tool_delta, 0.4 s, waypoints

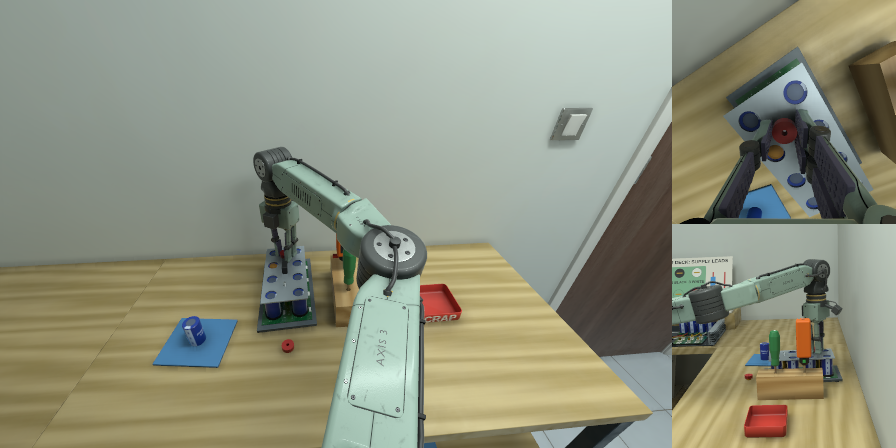R -141 452 599, 0 100 0, 91 0 -42, 26. Base. Camera 553, 0 52 85, 100 0 0

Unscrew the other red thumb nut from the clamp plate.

R500499501500500402510 B500500500
